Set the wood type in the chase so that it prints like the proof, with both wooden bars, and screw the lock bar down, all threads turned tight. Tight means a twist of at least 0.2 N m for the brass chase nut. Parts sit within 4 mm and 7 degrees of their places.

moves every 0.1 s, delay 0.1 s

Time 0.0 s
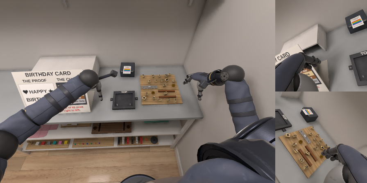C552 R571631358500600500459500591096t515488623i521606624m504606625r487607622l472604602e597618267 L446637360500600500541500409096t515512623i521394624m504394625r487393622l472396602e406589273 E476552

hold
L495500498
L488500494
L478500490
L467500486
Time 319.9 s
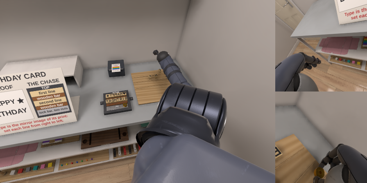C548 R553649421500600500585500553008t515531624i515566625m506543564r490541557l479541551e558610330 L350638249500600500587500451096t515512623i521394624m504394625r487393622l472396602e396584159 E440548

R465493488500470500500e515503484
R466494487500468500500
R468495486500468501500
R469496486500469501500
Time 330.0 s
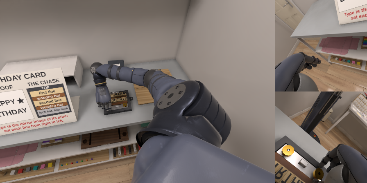C548 R458654359500600500529500404016t515525624i515569625m507543574r490540566l479539560e517595352 L350638249500600500587500451096t515512623i521394624m504394625r487393622l472396602e396583159 E440548

hold
R500500500t499499500i500495500
Rt499502499i500498499
Rt500507498i501494498m500500498r500500498l500501498
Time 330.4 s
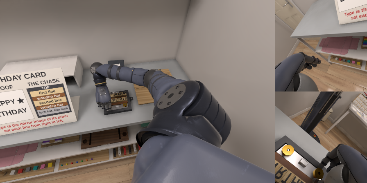C548 R458654359500600500529500404013t515526624i515565626m507543574r490540566l479539560e518595352 L350638249500600500587500451096t515512623i521394624m504394625r487393622l472396602e396583160 E440548

Rt501510498i501493498m500500497r500500497l500500497
Rm500500497r500500497l501500497
R501499500500501500500m500500497r500500497l501500497
R501499500500516500500t501507498i501493498m500500497r500500497
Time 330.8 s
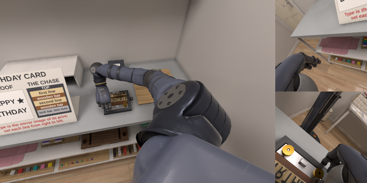C548 R458654359500600500528500404011t515528624i515565625m507543570r490540563l479539556e518595352 L351638249500600500587500451096t515512623i521394624m504394625r487393622l472396602e396583159 E440548

R501500500500536500500m500500497r500500497l500500498
R501500500500547500500t501506499i501494499m500500497r500500497l500500498
R501499500500550500500t501507499i501493499m500500497r500501498l500501498
R500499501500551500500m500500497r500501498
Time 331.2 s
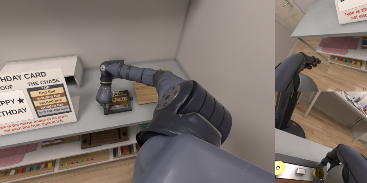C548 R458654359501600500465500406010t515529624i516564625m507544567r490540559l479540553e533596351 L350638249500600500587500451096t515512623i521394624m504394625r487393622l472396602e396583159 E440548

R500500501501551500500t501507499i500492498m500501498l500501499e549487496
R500500500501549501500m500501498r500501499l500501499
R501500501500547501500r500501499l500501499
R501500501500545500500
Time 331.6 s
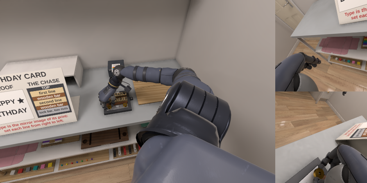C548 R459654359501600500410501456010t515530624i515565626m507545564r490541558l478541552e552590350 L350638249500600500587500451096t515512623i521394624m504394625r487393622l472396602e396583160 E440548

R500500500500543500500e524501488
R499500500501542501500t502505499r499501499e519531471
R501500500501544500500e511545462
R501500501501546500500
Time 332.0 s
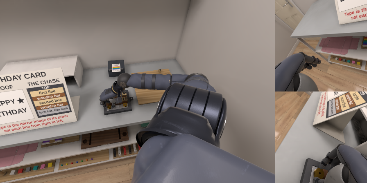C548 R458654358500600499401500511010t515529624i515564626m507544564r490542557l478541552e559594344 L351638249500600500587500451096t515512623i521394624m504394625r487393622l472396602e396583159 E440548

R501501501501548499500e489549457
R501500501501550499500
R501500501501551499500
R501500500501551499500
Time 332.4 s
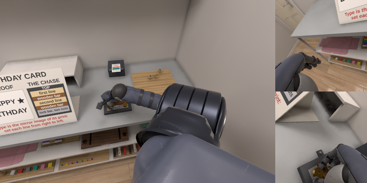C548 R459654359499600499435500576010t517530625i515565626m507544564r490542557l478541552e555615325 L351639249500600500587500451096t515512623i521394624m504394625r487393622l472396602e397583160 E440548

R500500500500551499500t499506498
R500500500500548499500e448522476
R500500499501530499500
R500500499501510499500
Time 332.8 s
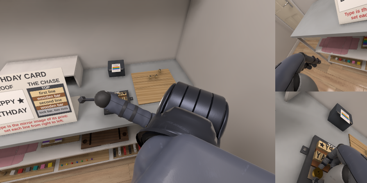C548 R459654359499600500504500600010t516529624i515564625m507544564r490542557l478541552e533629310 L351639249500600500587500451096t515512623i521394624m504394625r487393622l472396602e397583160 E440548

R501500500500502499500
hold
hold
Rt500506498i501494498
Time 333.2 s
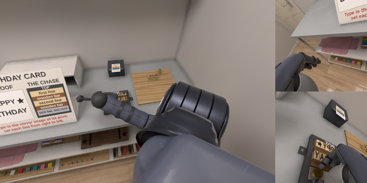C548 R458654359500600500506500600010t516529624i515564625m507544564r490542557l478541552e531629309 L351638249500600500587500451096t515512623i521394624m504394625r487393622l472396602e396583159 E440548

Rt500502499i500498499
Rt500499500i500501500
Rt500498500i500502500
Rt500497500i500503500
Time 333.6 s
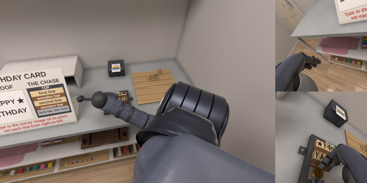C548 R459654359500600500506500600013t516527624i515566625m507544564r490542557l478541552e531629309 L351638249500600500587500451096t515512623i521394624m504394625r487393622l472396602e396583159 E440548

Rt500497500
R500500500500497500500t500498500i500502500m500500502r500499501l500499501
R500500500500480500500m500499505r500500503l501498503
R500500500500461500500t499500500m499500506r500499504l501498503
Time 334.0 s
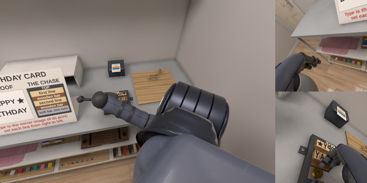C548 R459654359500600500493500600016t516525624i515568625m507544566r490541558l478540553e535628311 L351639249500600500587500451096t515512623i521394624m504394625r487393622l472396602e397583160 E440548

R501499500500452500500m499500506l501498503e551474529
R501499500499450501500m500500505r500500502l500500504
R500500500499449501500r500500502
R499499499499449501500m500500502r500500502l500500503
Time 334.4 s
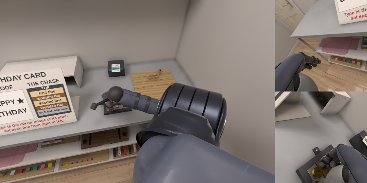C548 R458655359501600500427501568016t515525624i515569625m507544573r490541562l478539558e554615326 L350638249500600500587500451096t515512623i521394624m504394625r487393622l472396602e396583159 E440548

R500499499499451501500r500500502
R500500500499453501500r500500502
R500499501499456501500r500500502
R500498502499459502500m500500501
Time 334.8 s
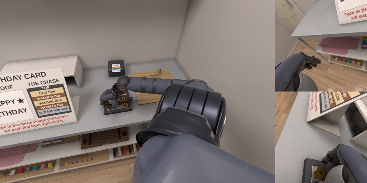C548 R459655359502600500401502511016t515525624i515569625m506544573r490541564l478539559e560598340 L350639249500600500587500451096t515512623i521394624m504394625r487393622l472396602e396584159 E440548

R500499501500459501500r500499501
R500499500500456501500
R500499500499453501500
R500500500499451500500
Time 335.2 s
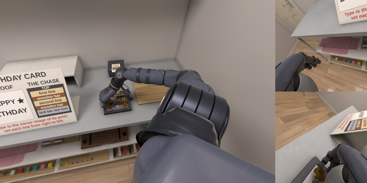C548 R459654359500600501420501440016t515525624i515569625m506543574r490540566l478539559e548594349 L350639249500600500587500451096t515512623i521394624m504394625r487393622l472396602e396584160 E440548

R499500500499450500500
R499499500500450500500
R500499500500450500500e453500507
R500500500500449499500
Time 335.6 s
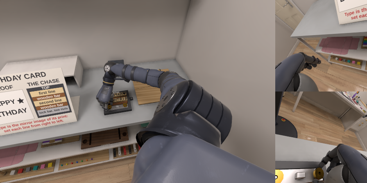C548 R459654359499600500484500401016t515525624i515569625m506543574r490540566l478539559e529596351 L351639249500600500587500451096t515512623i521394624m504394625r487393622l472396602e396583159 E440548

R500500500500454499500
R500499500500473499500
hold
hold
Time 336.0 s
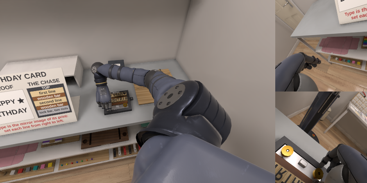C548 R459654359500600499527499404016t515525624i515569625m506543574r490540566l478539559e519596352 L351639249500600500587500451096t515512623i521394624m504394625r487393622l472396602e397583160 E440548

R501501500501500500500
hold
hold
Rt500504500i500495500
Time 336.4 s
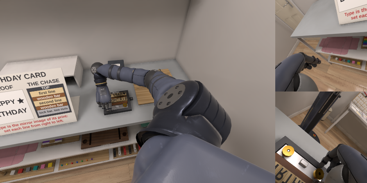C548 R459654359500600500528500404016t515525624i515569625m506543574r490540566l478539559e518596352 L351639249500600500587500451096t515512623i521394624m504394625r487393622l472396602e396584159 E440548

hold
R499500500t500504500i500495500
Rt500499500i500499500
Rt500504499i500495498m500500499
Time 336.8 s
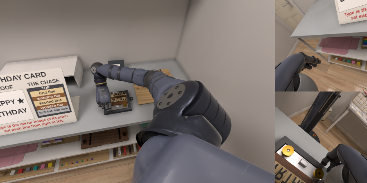C548 R458654359500600500527500404012t515527624i515565625m506543574r490540566l478539559e518596352 L350639249500600500587500451096t515512623i521394624m504394625r487393622l472396602e396584160 E440548

R500500500t500506499i501493498m500500497r500500497l501500497
Ri501493498
Rt500506499m500500497r500500497
R500500500500505500500m500500497r500500497l501501497
R499500500500523500500i501493498m500500497
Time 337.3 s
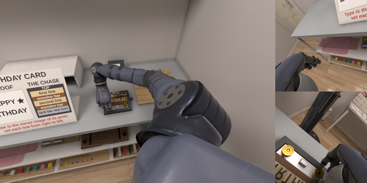C548 R458655359500600500524500403011t515528624i515565625m507544570r490540562l479539556e519596352 L351639249500600500587500451096t515512623i521394624m504394625r487393622l472396602e396584160 E440548

R500500500500541500500t500506498m500500497r500500497l500501498
R501500501500549500500t500507498i501493498m500500497r500501497l500501498
R501499501500550500500i501493499m500500497e547495498
R501499500500550500500t503506499m500500497l500501498
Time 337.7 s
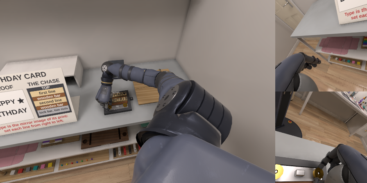C548 R458654359501600500457501410010t513529624i516564625m507544566r490541558l479540553e535596351 L351638249500600500587500451096t515512623i521394624m504394625r487393622l472396602e396583159 E440548

R500500500500550501500
R500500500500550501500m500501499r500501499
R501500500500548500500e536488492
R500500499500545501500e528506483
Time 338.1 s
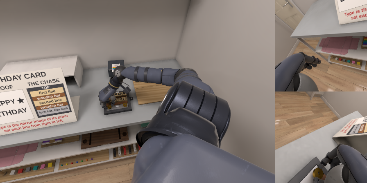C548 R458654359501600500407501464010t515529624i516564625m507544564r490541557l478541552e553591348 L350638249500600500587500451096t515512623i521394624m504394625r487393622l472396602e396583160 E440548

R500500499500544501500r500501499e521527471
R501500500500545500500e513536466
R501500500501545499500
R500500500501547499500e492543460
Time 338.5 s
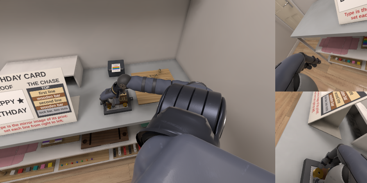C548 R458654359500600499405500530010t515529624i516564626m507545564r490542557l478541551e559604335 L351638249500600500587500451096t515512623i521394624m504394625r487393622l472396602e396583159 E440548

R500501500501549500500
R501500500501550499500
R501500500501551499500
R500501500501551499500
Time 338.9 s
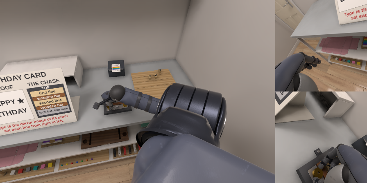C548 R458654359499600499451500587010t516529624i516564625m507545564r490542557l478541551e547623316 L351639249500600500587500451096t515512623i521394624m504394625r487393622l472396602e396584160 E440548

R500500500500551499500
R500500499500539499500
R499500499500518498500e478505495
R500500499500505498500
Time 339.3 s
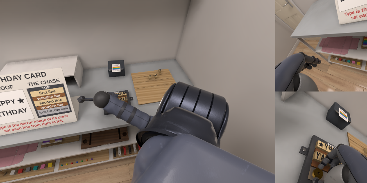C548 R459654359499600500504500600010t515529624i516564625m507545564r490542557l478541551e531630307 L351639249500600500587500451096t515512623i521394624m504394625r487393622l472396602e397583160 E440548

Ri500495499
Rt502503499i500497499m500500501r500500501l500500501
Rt501502500i500498500
R500500500t499500500i500499500m500500499r500500499l500500499
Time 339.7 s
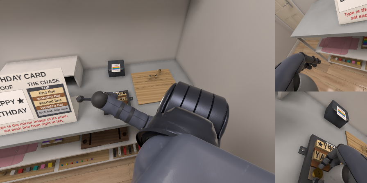C548 R458654359500600500504500600011t516529624i515564626m507545564r490542557l478541552e530630308 L351638249500600500587500451096t515512623i521394624m504394625r487393622l472396602e396583160 E440548

Rt499498500i500501500m500500499r500500499l500500499
Rt499497500i500502500
Rt500497500i500503500
Rt500499500m500500501r500500501l500500501
Rm500499505r500499502
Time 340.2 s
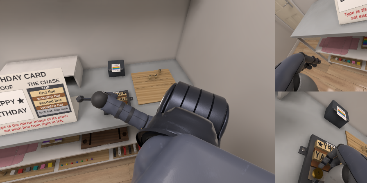C548 R458654359500600500504500600015t515526624i515567626m507545564r490542556l478541551e530630308 L351638249500600500587500451096t515512623i521394624m504394625r487393622l472396602e396583159 E440548

Rm500500506r500499506l501498505
R500500500500488500500m500500506r500499504l501499503
R500500500500468500500m500500502l501498504
R501500500500454501500m499500502r500500502l501499503
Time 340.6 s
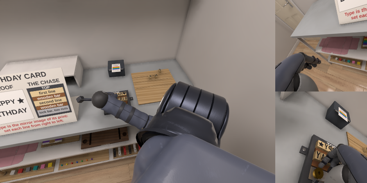C548 R458654359501600500490500600016t515526624i515568626m507544570r490541561l479540555e537628311 L351639249500600500587500451096t515512623i521394624m504394625r487393622l472396602e397583160 E440548

R501500500500450501500m499500502e551471533
R500500500500450501500i499501499r500500502
R500500500499449501500m500500502r500500502l500500501
R500500499499450501500
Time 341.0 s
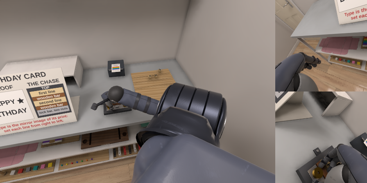C548 R458655359501600501424500566016t515526624i515568625m506544572r491541564l479539558e556613327 L350638249500600500587500451096t515512623i521394624m504394625r487393622l472396602e396583159 E440548

R500499499499451501500r500500502l500500501
R500499500499452501500m500500501e501458538
R500499502499455501500
R499499501499456501500
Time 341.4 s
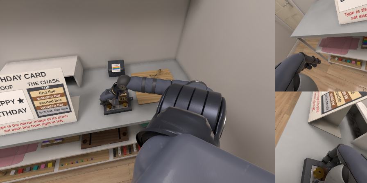C548 R458655359501600500400501497016t515526624i515569625m506544574r491541566l479539559e557595343 L350638249500600500587500451096t515512623i521394624m504394625r487393622l472396602e396583159 E440548

R500499501499453501500
R500499500499451501500
R499499500499450501500
R499499500500449500500
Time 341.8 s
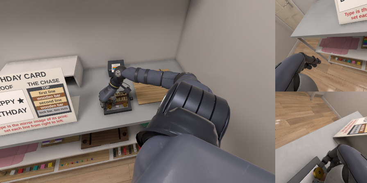C548 R458654359500600500427500432016t515526624i515569625m506544574r491541566l479539559e543597348 L350638249500600500587500451096t515512623i521394624m504394625r487393622l472396602e396583159 E440548

R499499499500449500500e453501509
R500500500500450500500
R500500500500450499500
R500499500500454499500e461493505
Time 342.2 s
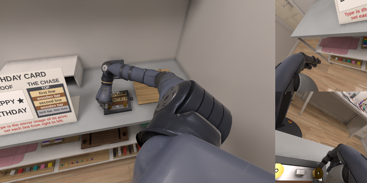C548 R458654359499600500495500400016t515526624i515569625m506544574r491541566l479539559e523597351 L351638249500600500587500451096t515512623i521394624m504394625r487393622l472396602e396583159 E440548

R500499500500473499500
hold
hold
hold
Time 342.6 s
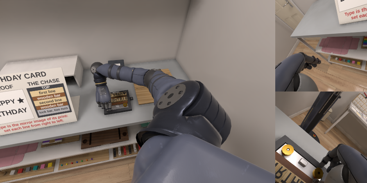C548 R458654359500600500529500404016t515526624i515569625m506544574r491541566l479539559e518595352 L351638249500600500587500451096t515512623i521394624m504394625r487393622l472396602e397583160 E440548

Rt500505500i500496500
hold
R500500500500499500500
Rt500499500i500496500
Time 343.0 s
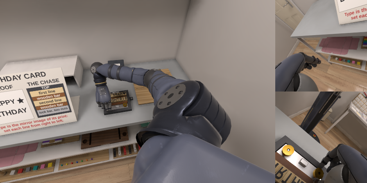C548 R458654359500600500528500404012t515528625i515567625m506544574r491541566l479539559e518595352 L351638249500600500587500451096t515512623i521394624m504394625r487393622l472396602e396583159 E440548

Rt500504499i501497499
Rt500508498i501493498m500500497r499500497l500501498
Rt501509498l501500497
Rm500500497r500500497l501500497
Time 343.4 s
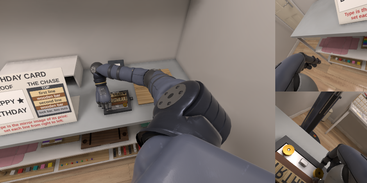C548 R458654359500600500529500404011t515529624i515565625m506544572r490541564l479539557e518595352 L351638249500600500587500451096t515512623i521394624m504394625r487393622l472396602e396583159 E440548

R501500500500505500500m500500497r500500497l501500498
R501500499501524500500m500500497l500500498
R501500499501542500500m500500497r500500497l500500498
R501500500500549500500
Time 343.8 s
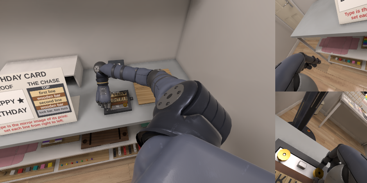C548 R459654359500600501495501400010t514529624i515564625m506544568r490540560l479539555e526596352 L351638249500600500587500451096t515512623i521394624m504394625r487393622l472396602e397583159 E440548

R501500500499551500500m500500497r500501497l500501498e546494498
R501500500500551500500
R500499500500550501500
R500499500500548501500m500501498r500501499l500501499
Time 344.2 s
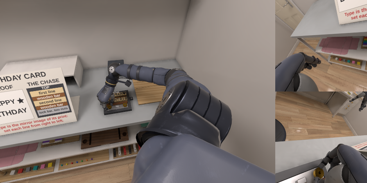C548 R458654359501600500427501432010t514530624i515565625m506544565r490541558l479540553e546592351 L351638249500600500587500451096t515512623i521394624m504394625r487393622l472396602e396583159 E440548

R501500501500546500500
R501500500500543500500e527487495
R500500499500541501500e522508485
R499500499501541501500e516534470
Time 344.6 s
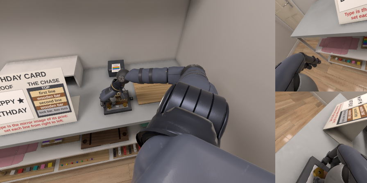C548 R459654359501600499400501491010t515531624i515566625m506545564r490542557l478541552e558589347 L351638249500600500587500451096t515512623i521394624m504394625r487393622l472396602e396583160 E440548

R500500500501543500500e509546462
R500500501501546500500
R500500501501549499500
R500500501501551499500
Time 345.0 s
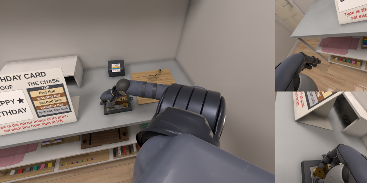C548 R458654359500600499418500557010t515531624i515566625m506545564r490542557l478541552e558609330 L351638249500600500587500451096t515512623i521394624m504394625r487393622l472396602e396583160 E440548

R500500501501551499500
R500500501501551499500
R500500501501551499500
R500500500500546499500
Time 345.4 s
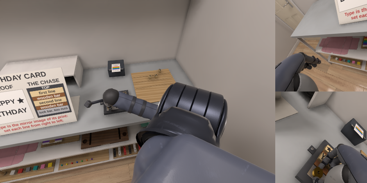C548 R458654359499600500472500596010t515530624i515565625m506545564r490542557l478541552e545623317 L350638249500600500587500451096t515512623i521394624m504394625r487393622l472396602e396583160 E440548

R499500500500527499500
hold
R501499500t503506499i501496500l500501500
Rt503507498i501496499
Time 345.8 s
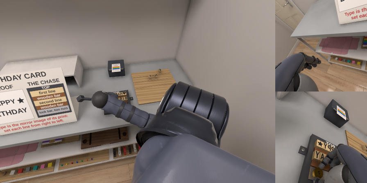C548 R458654359499600500505500600011t515529624i515565625m506545564r490542557l478541552e532629310 L350638249500600500587500451096t515512623i521394624m504394625r487393622l472396602e396583160 E440548

Rt501504499i500497499
Rt499501500i499499500l500499500
R500500500500501500500t499499500i500501500
R500500500t499498500i500502500
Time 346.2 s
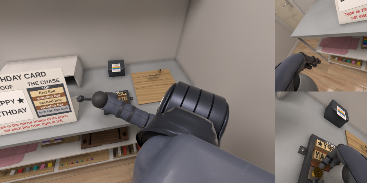C548 R459654359500600500506500600012t515528625i515566625m506545564r490542557l478541552e532629310 L351638249500600500587500451096t515512623i521394624m504394625r487393622l472396602e396583160 E440548

hold
hold
R500500500500495500500t500498500i500499500m500500502r500499501l501500501
R500500500500476500500i500501500m500499505r500500502l500500503
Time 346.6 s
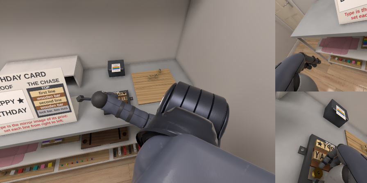C548 R458654359500600500503500600014t514527624i515567625m506545564r490542557l478541552e532629310 L351638249500600500587500451096t515512623i521394624m504394625r487393622l472396602e396583160 E440548

R501500500500458500500m500498505r500499506l501499503e546481523
R501500500500451500500m500500503l501498503
R501500500500449501500m500500502r500499505l501498503
R500500499499449501500m500500502r500500502
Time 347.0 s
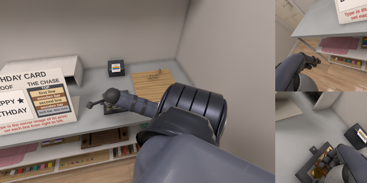C548 R458655359501600500438500578016t514525624i515568625m507544569r490541564l479539556e551618323 L350638249500600500587500451096t515512623i521394624m504394625r487393622l472396602e396583159 E440548

R499499499499450501500m500500502r500500502l500500502
R499500499499452501500m500500502
R500500499499453501500m500500502l500500501
R501499501499456501500m500500502l500500501
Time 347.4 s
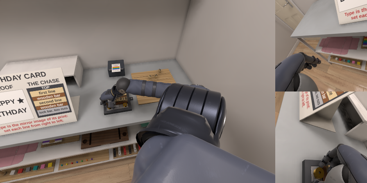C548 R458655358501600500401501515016t514525624i515568625m507543571r490541565l479538558e559597341 L351638249500600500587500451096t515512623i521394624m504394625r487393622l472396602e396583159 E440548

R501499502499458501500m500500502
R500499501499457501500m500500502l500501501
R500499500500454501500
R500499499499452501500
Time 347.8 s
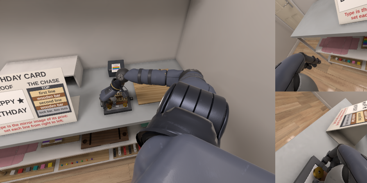C548 R459655359501600501413501451016t514525624i515569625m507543574r490541565l478539559e551592348 L351638249500600500587500451096t515512623i521394624m504394625r487393622l472396602e396583159 E440548

R499499500499451500500
R499500500500450500500r500500501
R499500500500449500500
R500500500500449500500e453498507
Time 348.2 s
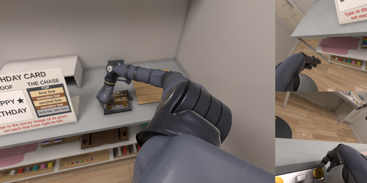C548 R458654359499600500471500404016t515525624i515569625m507543574r490541566l478539559e532597351 L351638249500600500587500451096t515512623i521394624m504394625r487393622l472396602e396583159 E440548

R500500500500449499500
R500499500500459499500
R500499500500480499500
R501500500501495499500
